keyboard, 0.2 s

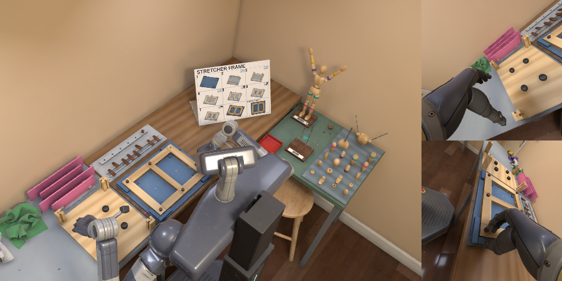R 111 1529 1153, -1 100 0, -87 -1 -50, 23, tips 15 28 124, 24 65 125, 6 66 125, -10 41 66, -21 40 59. L -304 1368 697, 0 100 0, 76 0 -64, 96, tips 15 12 123, 21 -106 124, 4 -106 125, -13 -107 122, -28 -104 102. Base. Camera 1571, 7 76 65, 100 -9 0

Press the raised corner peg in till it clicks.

R> f3 s1 index -1 0 0 L> s1
